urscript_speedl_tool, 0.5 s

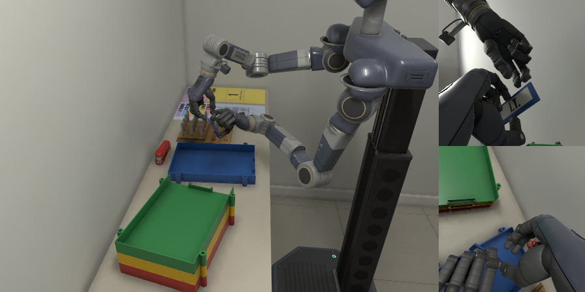R -43 574 1181, 28 95 13, -86 31 -41, 20, tips 15 29 124, 23 65 125, 6 64 126, -10 40 66, -21 39 60. L -25 623 1155, -79 32 -52, 30 95 14, 16, tips 17 -24 106, 17 -67 108, 6 -44 68, -10 -41 60, -22 -41 55. Base. Camera 868, 0 52 86, 100 0 0

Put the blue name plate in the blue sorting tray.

speedl(in_tool([0.001, 0.001, 0.056, 0.01, 0.00, -0.03]), a=5) # right
rq_move(229) # right
set_thumb([0.000, 0.011, -0.002]) # right
set_index([-0.002, -0.010, -0.001]) # right
set_middle([0.000, -0.014, -0.002]) # right
set_ring([0.000, 0.000, 0.000]) # right
set_little([0.000, 0.000, 0.000]) # right
speedl(in_tool([0.000, 0.000, 0.000, 0.00, 0.00, 0.00]), a=5) # left
rq_move(219) # left
set_thumb([0.000, 0.000, 0.000]) # left
set_index([0.000, 0.000, 0.000]) # left
set_middle([0.000, 0.000, 0.000]) # left
set_ring([0.000, 0.000, 0.000]) # left
set_little([0.000, 0.000, 0.000]) # left
set_base([0.000, 0.000, 0.000])
